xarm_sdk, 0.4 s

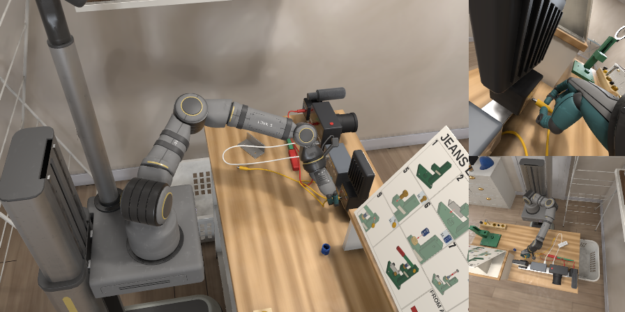R 565 52 53, 34 0 -94, 0 -100 0, 0, tips 15 29 91, 16 47 92, 5 38 52. Base. Camera 155 -694 1030, 12 70 -70, 99 -17 0
arm.set_servo_cartesian([565.1, 51.7, 52.6, -179.9, -19.6, 0.0])
arm.set_gripper_position(3)
arm.move_thumb(15.1, 29.5, 90.7)
arm.move_index(16.1, 47.0, 91.6)
arm.move_middle(5.3, 37.8, 52.5)
base.move(0.0, 0.0, 0.0)

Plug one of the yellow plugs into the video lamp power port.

arm.set_servo_cartesian([569.0, 49.7, 52.4, -179.9, -19.7, 0.0])
arm.set_gripper_position(0)
arm.move_thumb(16.0, 38.9, 86.5)
arm.move_index(18.2, 36.0, 83.6)
arm.move_middle(5.2, 37.7, 52.6)
base.move(0.1, 0.0, 0.0)
